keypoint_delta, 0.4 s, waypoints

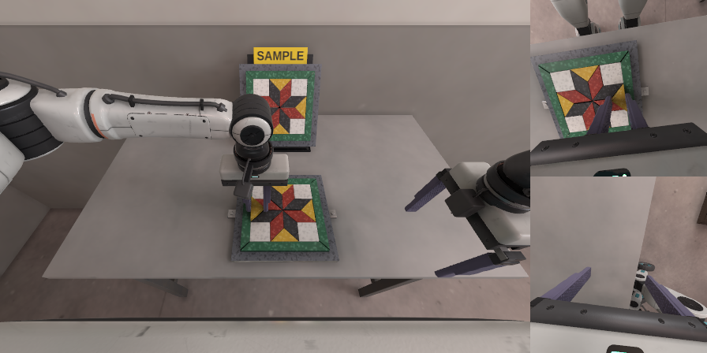R 340 412 155, 0 100 0, 0 0 -100, 128. L -20 449 251, 0 100 0, -100 0 0, 31. Base. Head 0 53. Camera 498, 0 79 61, 100 0 0

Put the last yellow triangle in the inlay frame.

R500500500500500504500500495 L499511500531499500469499500 E500499
